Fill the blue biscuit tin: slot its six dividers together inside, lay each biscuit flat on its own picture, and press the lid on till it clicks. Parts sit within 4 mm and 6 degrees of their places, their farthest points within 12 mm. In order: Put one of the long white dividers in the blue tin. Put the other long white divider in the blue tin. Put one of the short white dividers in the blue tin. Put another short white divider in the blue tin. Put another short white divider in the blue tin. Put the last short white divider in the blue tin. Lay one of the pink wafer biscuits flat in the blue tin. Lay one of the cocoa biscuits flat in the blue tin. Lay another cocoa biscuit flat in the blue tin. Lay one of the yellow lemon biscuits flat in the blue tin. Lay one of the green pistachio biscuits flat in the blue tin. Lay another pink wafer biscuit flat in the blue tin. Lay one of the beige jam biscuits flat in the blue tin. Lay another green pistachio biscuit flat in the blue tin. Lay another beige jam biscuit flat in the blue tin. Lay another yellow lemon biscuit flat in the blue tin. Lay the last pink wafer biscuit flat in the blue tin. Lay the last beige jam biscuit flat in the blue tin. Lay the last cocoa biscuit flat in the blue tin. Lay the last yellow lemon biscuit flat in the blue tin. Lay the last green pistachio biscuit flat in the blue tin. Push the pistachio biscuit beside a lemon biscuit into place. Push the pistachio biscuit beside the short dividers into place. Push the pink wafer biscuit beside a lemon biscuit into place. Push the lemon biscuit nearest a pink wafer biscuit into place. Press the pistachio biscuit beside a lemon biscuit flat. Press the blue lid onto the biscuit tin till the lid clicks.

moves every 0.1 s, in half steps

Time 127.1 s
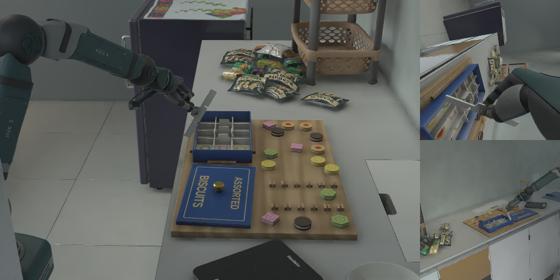C526 R486658620562578508501489599000t515540625i517553626m506544565e407581523

R508518501505508509500
R514524501505510510500
R522524500503508508500
R533522498503506499500
R544522498501502492500
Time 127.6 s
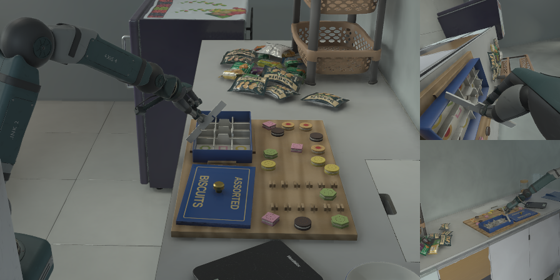C526 R491664620559580507508485599000t515540624i517553626m506544565e411583526

R546524497500500489500
R544530498500500489500
R540536496500500489500
R536540497500500489500
R529538498499500491500
